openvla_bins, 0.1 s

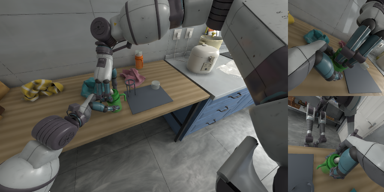R -156 -15 463, 0 72 69, -15 68 -72, 57, tips 22 18 153, 30 95 155, 6 95 154. L -164 33 513, 74 2 67, 53 59 -61, 59, tips 22 -14 153, 30 -93 154, 6 -94 154. Base. Camera 429, 0 -72 -69

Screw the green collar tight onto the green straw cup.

128 128 128 128 158 156 90 128 128 128 128 128 128 128 128 128 128 128 128 128 128 128 96 128 128 128 128 128 128 128 128 128 128 128 128
